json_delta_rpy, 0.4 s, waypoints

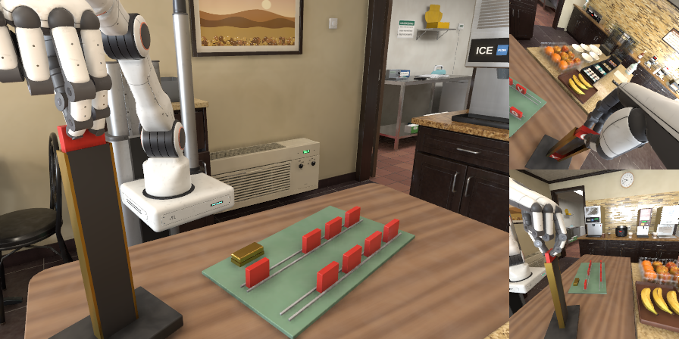R 625 -352 346, 1 3 -100, 99 12 2, 7, tips 21 51 177, 34 78 179, 9 80 178, -15 61 79, -31 59 72. Camera 1095 -450 421, -74 59 -32, 62 78 -2

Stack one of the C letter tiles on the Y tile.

{"arm": {"position": {"x": -0.3, "y": -0.2, "z": -8.6}, "rotation": {"roll": -0.1, "pitch": 0.0, "yaw": 0.0}, "grip": 0.00, "thumb": {"thumb_x": 0.9, "thumb_y": 3.0, "thumb_z": -0.6}, "index": {"index_x": -0.9, "index_y": -1.8, "index_z": -1.0}, "middle": {"middle_x": 0.0, "middle_y": -1.0, "middle_z": -1.0}, "ring": {"ring_x": -0.3, "ring_y": 0.5, "ring_z": -0.4}, "little": {"little_x": 0.7, "little_y": -0.1, "little_z": 0.0}}}
